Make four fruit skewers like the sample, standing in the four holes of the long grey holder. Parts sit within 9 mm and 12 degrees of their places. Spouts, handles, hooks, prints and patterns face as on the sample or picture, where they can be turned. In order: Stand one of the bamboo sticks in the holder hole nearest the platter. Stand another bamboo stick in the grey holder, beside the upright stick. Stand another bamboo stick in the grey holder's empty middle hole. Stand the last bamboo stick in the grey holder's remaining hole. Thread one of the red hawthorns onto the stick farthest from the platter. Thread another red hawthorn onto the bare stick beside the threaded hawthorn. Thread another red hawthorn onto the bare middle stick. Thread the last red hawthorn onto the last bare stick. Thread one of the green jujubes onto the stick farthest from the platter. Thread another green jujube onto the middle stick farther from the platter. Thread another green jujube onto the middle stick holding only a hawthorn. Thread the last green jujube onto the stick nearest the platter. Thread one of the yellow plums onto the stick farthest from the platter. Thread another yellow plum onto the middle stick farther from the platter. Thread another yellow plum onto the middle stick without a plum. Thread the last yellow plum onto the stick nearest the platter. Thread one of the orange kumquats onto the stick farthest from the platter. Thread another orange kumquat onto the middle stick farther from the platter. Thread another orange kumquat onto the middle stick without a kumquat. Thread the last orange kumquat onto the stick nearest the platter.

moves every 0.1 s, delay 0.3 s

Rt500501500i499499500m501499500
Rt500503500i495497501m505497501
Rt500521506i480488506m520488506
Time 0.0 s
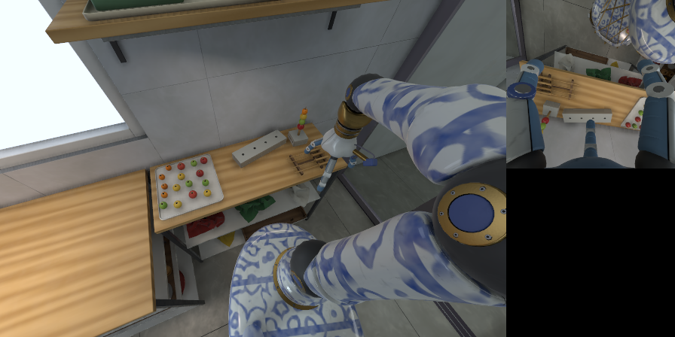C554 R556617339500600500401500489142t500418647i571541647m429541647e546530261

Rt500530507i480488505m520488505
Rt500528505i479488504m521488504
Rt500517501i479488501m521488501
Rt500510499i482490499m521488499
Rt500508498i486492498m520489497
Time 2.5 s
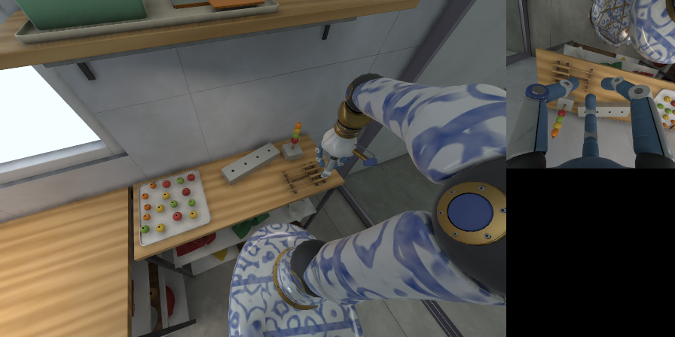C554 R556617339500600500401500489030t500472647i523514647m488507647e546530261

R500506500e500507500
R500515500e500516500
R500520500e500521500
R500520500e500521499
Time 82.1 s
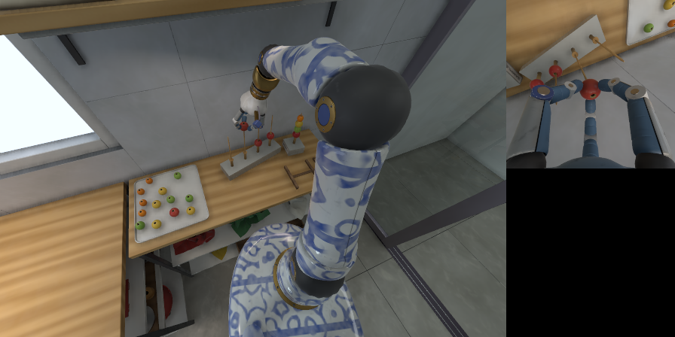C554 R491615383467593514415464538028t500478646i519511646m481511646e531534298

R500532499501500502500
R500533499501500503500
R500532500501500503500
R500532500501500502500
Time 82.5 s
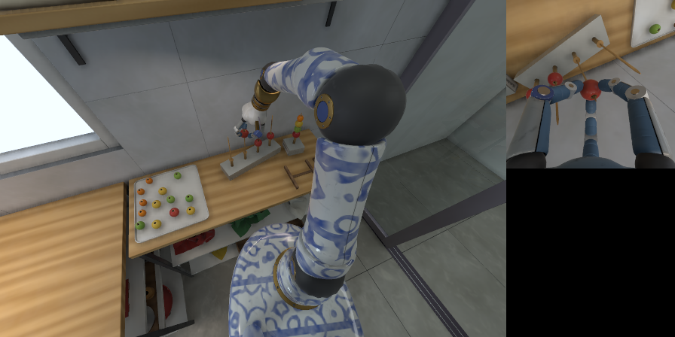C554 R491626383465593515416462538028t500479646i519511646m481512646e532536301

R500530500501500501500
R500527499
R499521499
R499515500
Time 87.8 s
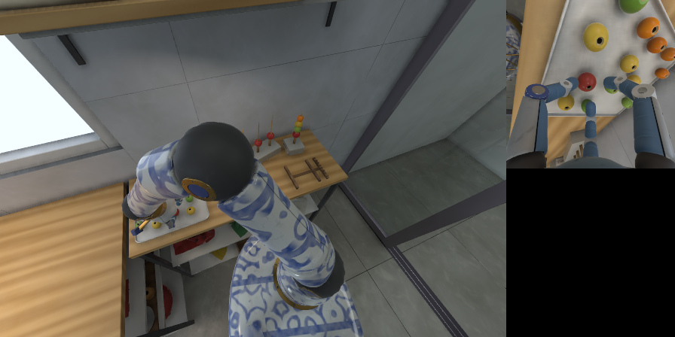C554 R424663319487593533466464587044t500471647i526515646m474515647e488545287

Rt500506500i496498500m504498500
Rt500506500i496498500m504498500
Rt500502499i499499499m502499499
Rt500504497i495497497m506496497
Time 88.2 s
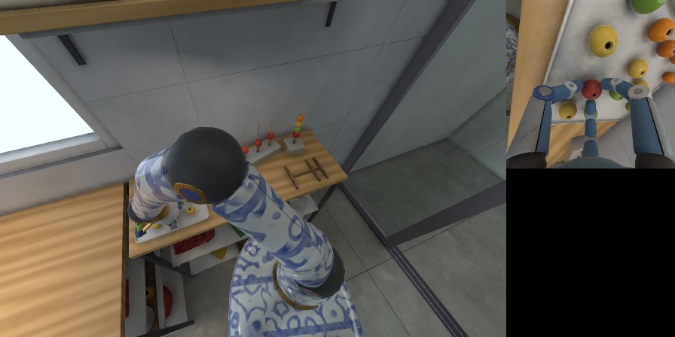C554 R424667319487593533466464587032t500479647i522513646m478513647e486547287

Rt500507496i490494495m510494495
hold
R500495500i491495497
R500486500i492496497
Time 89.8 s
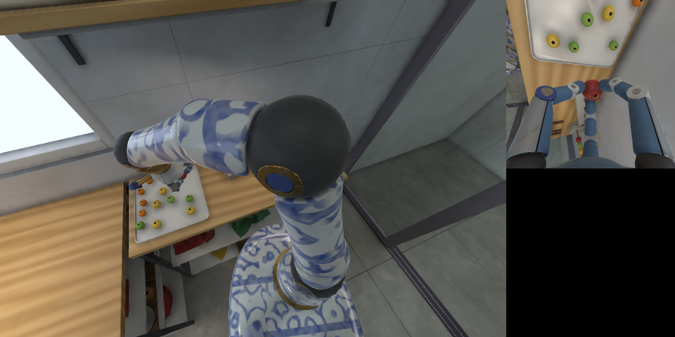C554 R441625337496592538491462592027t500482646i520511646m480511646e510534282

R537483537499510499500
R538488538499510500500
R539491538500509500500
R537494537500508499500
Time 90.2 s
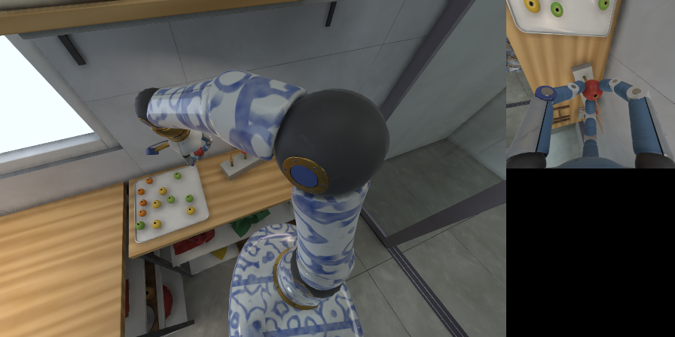C554 R456614352502593537507463593027t500482646i520511646m480511646e517532282

R531497531500507499500
R523498523500505500500
R514499513m509497497
R505499505
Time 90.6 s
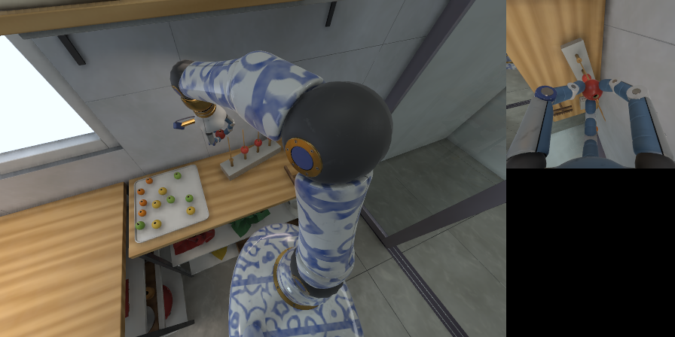C554 R472610368507594535519465592027t500482646i520511646m480511646e519532285

hold
R500500500501500499500
hold
hold
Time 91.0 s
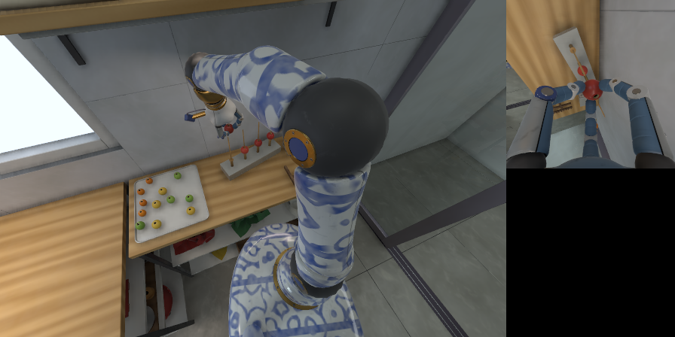C554 R477610373508594534522465591026t500482646i520512646m480512646e520532288

R498504497502500501500
R496509495504500501500
R496513495504500500500
R498515497503500500500
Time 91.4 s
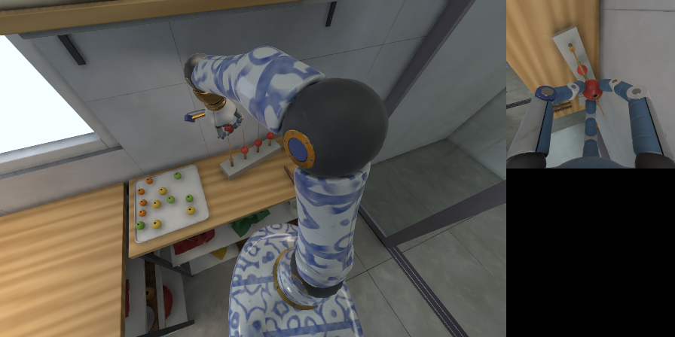C554 R477610373508593535522464591026t500482646i520512646m480512646e520532287

R499517499
R500520500
R500527500t500504498i491496496m509494496
R500532501500500500500
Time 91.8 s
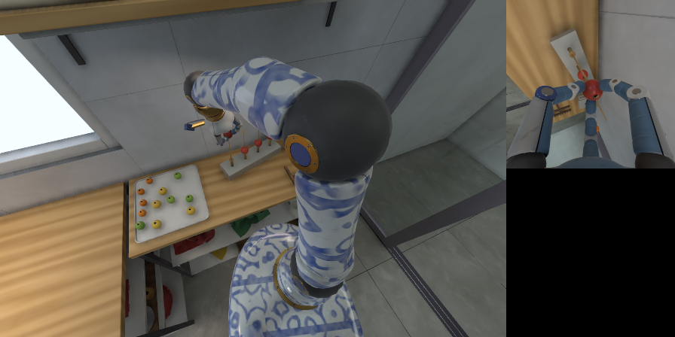C554 R475616372508591540522459588026t500483646i520512646m481512646e520532286

R500533500
R500533500500500500500
R500534500
R500534500501499500500
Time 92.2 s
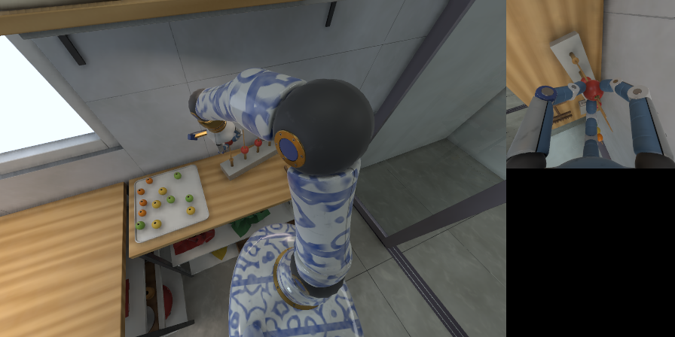C554 R475627372508591541522458588026t500483645i520513645m481513646e517533289

R500533500
R500529500
R500523501499500500500
R501516501
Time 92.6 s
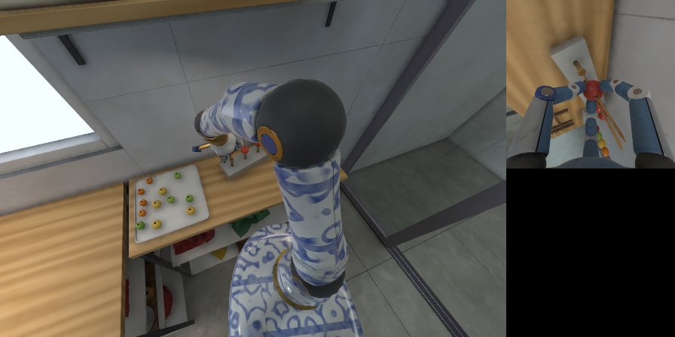C554 R475640372508590542522457588026t500483645i520513645m481512646e513535293

R501509500
hold
hold
R500502501
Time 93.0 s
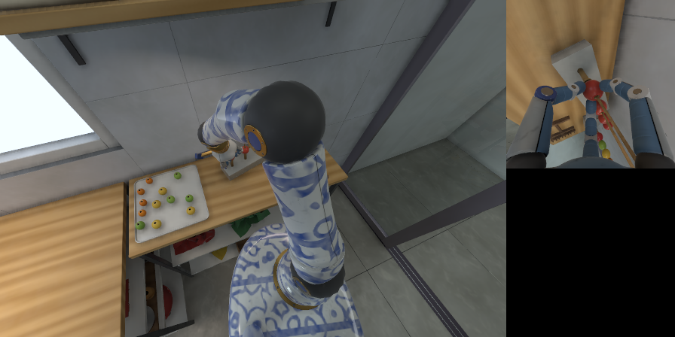C554 R475648371508591542522458588026t500483645i520512645m481512646e509538296

Rt500503499i493496497m507496497
R500500501t500501500i498499499m502499499
R501497501t500499500i501500500m499500500
R501490501t500499500i501501500m499501500
R501481500t500498500i501501500m499501500
R500468499t500492500i505503500m495503500
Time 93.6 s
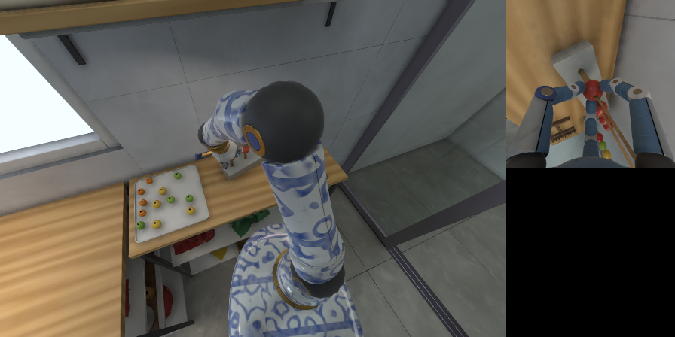C554 R475648371508591542522458588027t500483645i520512645m480512646e509538296

R500457500t500488501i508504501m493504501
R500450500t500489501m494502501
R500448500i503501501
R498450498499497499500
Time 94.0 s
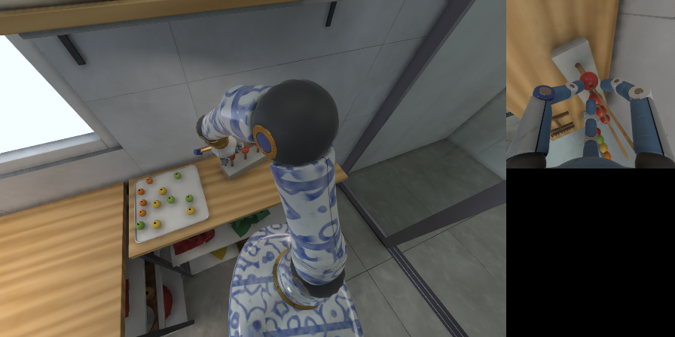C554 R475640371508591542522458588033t500479646i522514645m478514646e513536293

R496453496498493498500
R494465495497489497500
R491478493497485496500
R488487492497483496500
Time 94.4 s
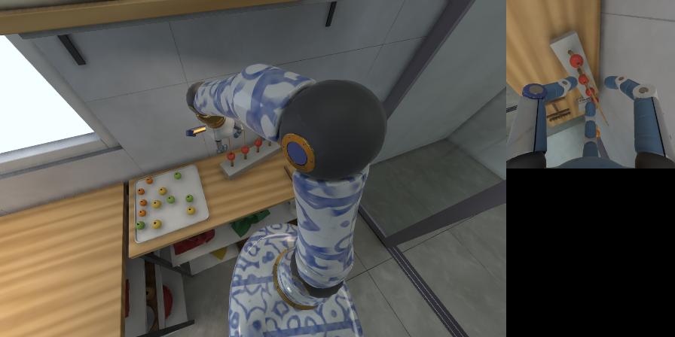C554 R475618371507591541520458589048t500468647i528516647m473516647e520532286

R487491491496483496500
R486494490496483496500
R486497490496483496500
R486499489496483496500
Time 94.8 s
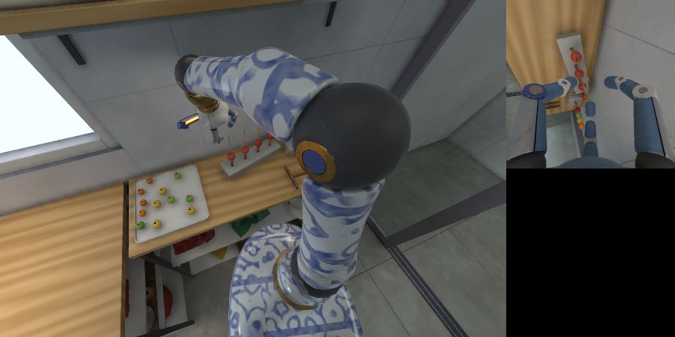C554 R471606368503592539498461592048t500468647i528516647m472516647e522531283

R485502488496483496500
R484505487496484497500
R482507486496483497500
R482509486496483497500
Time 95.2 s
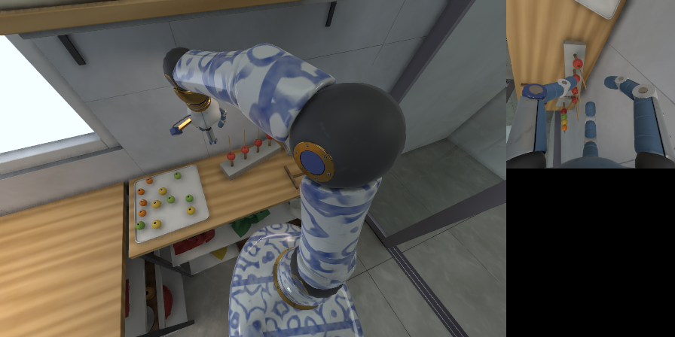C554 R465604363500594533472468590048t500468647i528516647m472516647e521531284

R481512485496483496500
R481516485496483496500
R481519485495483497500
R481523484495483497500
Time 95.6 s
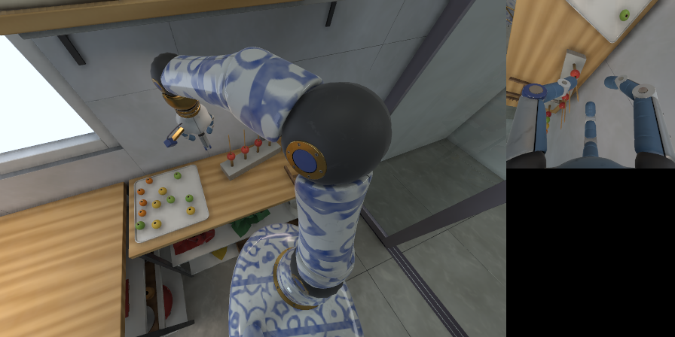C554 R457607357497596527449475582048t500468647i528516647m472516647e519532285

R480525483495484497500
R480529483495484497500
R481534483495483498500
R483538483495483498500
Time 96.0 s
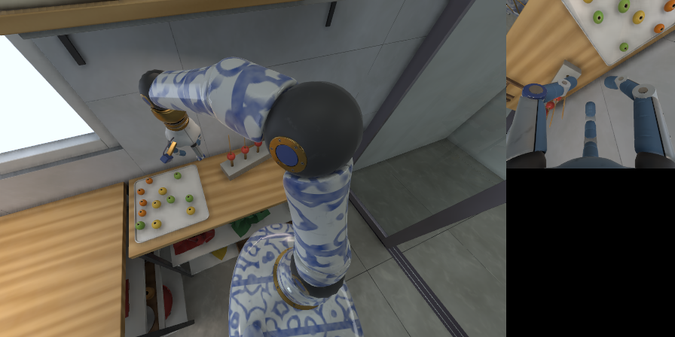C554 R449616350496598520428483567048t500468647i528516647m472516647e514534289

R485539484495483497500
R487542486495483497500
R489544488495483498500
R492543490495484498500
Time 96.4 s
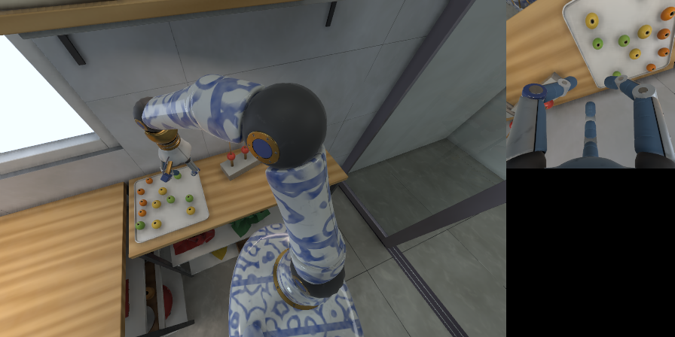C554 R441630342496599512413491548048t500468647i528516647m472516647e508538294

R495540493495486498500
R497532495496490499500
R499522498498495500500
R501511499
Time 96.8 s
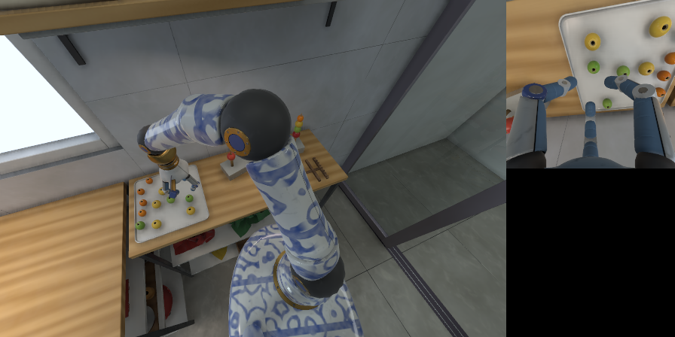C554 R436649336499600504403498525048t500468647i528516647m472516647e500544302

hold
R500500500500500500500
hold
R500501500t500503500i498498500m503498500
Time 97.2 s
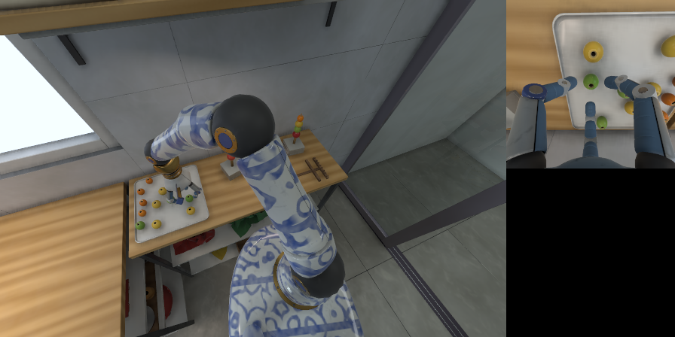C554 R435660334500600500401500515048t500468647i528516647m472516647e496549307

R500506500t500505500i496497500m505497500
R500511501t500505500i496498500m505497500
R499513501t500505500i495498500m505497500
R499513501t500505500i496498500m505497500
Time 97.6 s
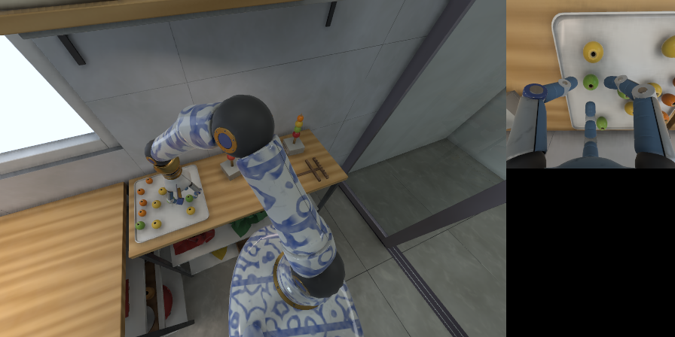C554 R435660334500600500401500515045t500470647i527515647m474515647e496549307

R499510500t500505500i496497500m505497500
R499506500t500505500i496497500m505497500
R500502500t500505500i496497500m506497500
Rt500499500i495498500m501500499
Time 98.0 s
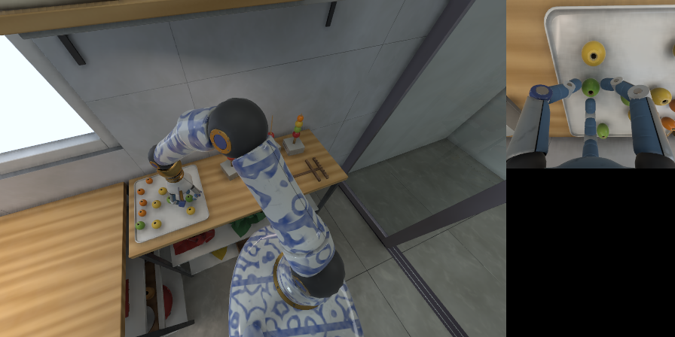C554 R435666335500600500401500515032t500476647i522513647m480511647e494552309

Rt500503499i496498498m505497497
Rt500506497i492496496m509495495
Rt500507497i492496496
Rt500505498i494496497m507496497
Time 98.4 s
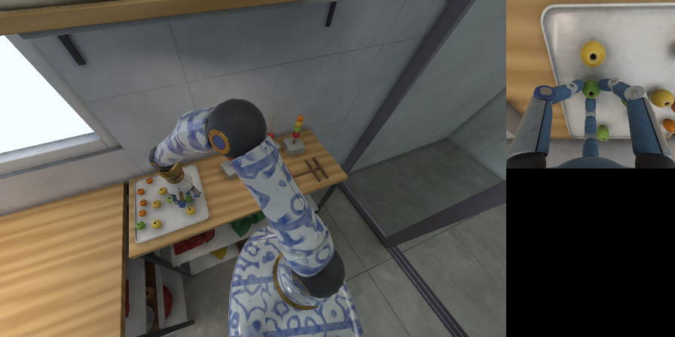C554 R435667335500600500401500515027t500479647i519511647m482510647e493552309

R500499500
R500491500
R501482500
R509471504500499500500
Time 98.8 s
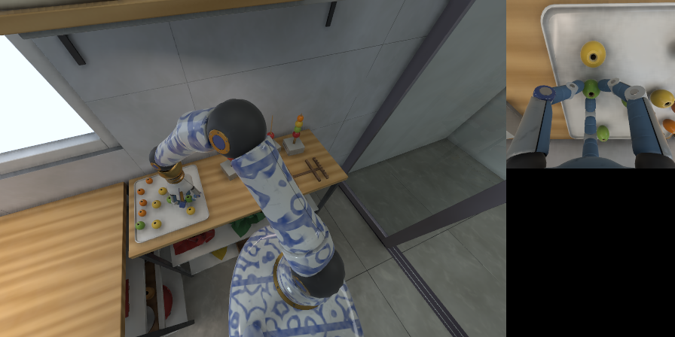C554 R435667335500600500401500515024t500480646i519510646m483509646e493552309

R518463508499498500500
R526459513499498501500
R529458515499498501500t500506497i492496496m508496496
R531459517499497501500t500507497i491495496m509495496
